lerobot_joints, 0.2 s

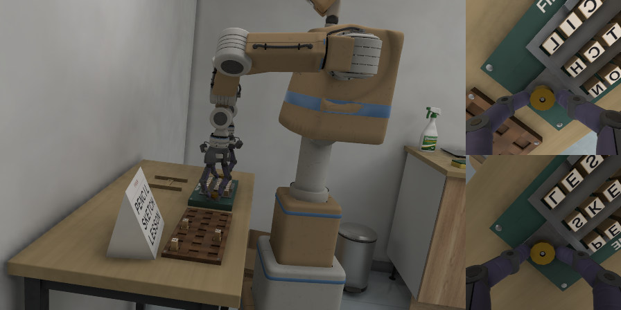R joints 79 20 -111 111 -69 -19 144, 282 -162 45, -1 3 -100, 82 57 1, 27, tips 0 -23 146, 0 21 147. L joints 89 -10 -125 88 -55 0 -135, 314 44 44, -1 0 -100, -79 -61 0, 27, tips 0 22 145, 0 -22 146. Torso joints 633. Base. Camera 377 1202 443, -9 -97 -23, -99 7 11
{"right_j1.pos": 78.7, "right_j2.pos": 20.3, "right_j3.pos": -110.7, "right_j4.pos": 111.0, "right_j5.pos": -68.7, "right_j6.pos": -18.5, "right_j7.pos": 144.1, "right_grip.pos": 22, "right_thumb_x.pos": 0.0, "right_thumb_y.pos": -22.6, "right_thumb_z.pos": 146.0, "right_index_x.pos": 0.0, "right_index_y.pos": 21.3, "right_index_z.pos": 146.6, "left_j1.pos": 89.2, "left_j2.pos": -9.5, "left_j3.pos": -125.3, "left_j4.pos": 87.8, "left_j5.pos": -54.7, "left_j6.pos": 0.4, "left_j7.pos": -134.6, "left_grip.pos": 22, "left_thumb_x.pos": 0.0, "left_thumb_y.pos": 22.0, "left_thumb_z.pos": 145.2, "left_index_x.pos": 0.0, "left_index_y.pos": -21.9, "left_index_z.pos": 146.2, "t1.pos": 633.2, "forward.pos": 0.0, "left.pos": 0.0, "turn_left.pos": 0.0}

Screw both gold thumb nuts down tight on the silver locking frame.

{"right_j1.pos": 80.6, "right_j2.pos": 19.2, "right_j3.pos": -113.1, "right_j4.pos": 110.3, "right_j5.pos": -66.9, "right_j6.pos": -16.3, "right_j7.pos": 114.2, "right_grip.pos": 29, "right_thumb_x.pos": 0.0, "right_thumb_y.pos": -27.0, "right_thumb_z.pos": 146.1, "right_index_x.pos": 0.0, "right_index_y.pos": 26.2, "right_index_z.pos": 146.6, "left_j1.pos": 85.7, "left_j2.pos": -7.1, "left_j3.pos": -119.8, "left_j4.pos": 86.9, "left_j5.pos": -60.5, "left_j6.pos": -2.9, "left_j7.pos": -108.3, "left_grip.pos": 24, "left_thumb_x.pos": 0.0, "left_thumb_y.pos": 23.7, "left_thumb_z.pos": 145.3, "left_index_x.pos": 0.0, "left_index_y.pos": -23.2, "left_index_z.pos": 146.3, "t1.pos": 632.8, "forward.pos": 0.0, "left.pos": 0.0, "turn_left.pos": 0.0}
